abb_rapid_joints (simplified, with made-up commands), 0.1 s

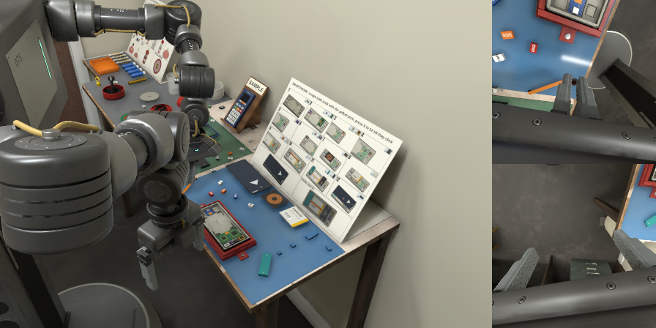R joints 110 51 -121 131 -70 0 -146, 400 -329 179, 0 0 -100, 73 68 0, 110. L joints 85 10 -107 100 -68 2 -61, 426 52 75, -16 -9 -98, -85 -49 18, 9. Torso joints 785. Base. Camera 457 -862 797, 11 80 -60, 99 -14 0
T_ROB_R: MoveAbsJ [109.9,50.7,-120.7,130.9,-70.4,-0.1,-146.4], v10, fine, tool0;
T_ROB_R: g_MoveTo 110.0;
T_ROB_L: MoveAbsJ [85.4,10.3,-107.4,100.4,-67.8,1.5,-60.8], v10, fine, tool0;
T_ROB_L: g_MoveTo 9.4;
Set_torso [785.2];
Set_base [0.0,0.0,0.0];

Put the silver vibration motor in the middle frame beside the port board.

T_ROB_R: MoveAbsJ [109.9,50.8,-120.7,130.9,-70.4,-0.1,-146.5], v10, fine, tool0;
T_ROB_L: MoveAbsJ [85.4,1.3,-107.5,87.1,-67.9,6.7,-67.2], v600, fine, tool0;
T_ROB_L: g_MoveTo 7.5;
